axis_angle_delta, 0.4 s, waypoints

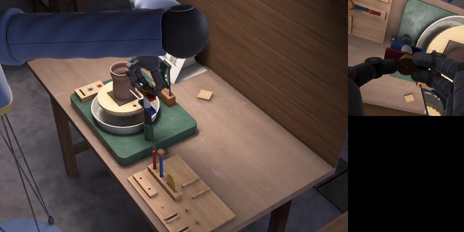R 603 -222 1043, 0 0 -100, -25 97 0, 20, tips 0 -23 158, 15 19 160, -15 19 160. Base. Camera -58 -1430 2106, 41 64 -65, 84 -54 0

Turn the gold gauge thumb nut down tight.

position: -0.2 0.0 0.0; rotation: 0.00 0.00 -1.00 43.8; gripper: 0.4; thumb: 0.0 0.5 -0.2; index: 0.0 -0.4 -0.2; middle: 0.0 -0.3 -0.1
base: 0.0 0.0 0.0
